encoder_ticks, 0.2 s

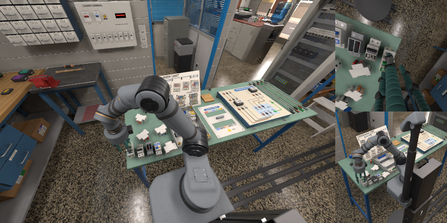R joints 16 -79 27 103 -15 57 167, 375 286 96, 1 1 -100, -88 48 0, 53. Torso joints 761. Base. Camera 16 145 734, 65 -21 -73, -30 -95 0
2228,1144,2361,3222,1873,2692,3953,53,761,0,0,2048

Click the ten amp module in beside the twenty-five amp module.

2225,1146,2356,3220,1870,2701,3951,40,761,0,0,2048
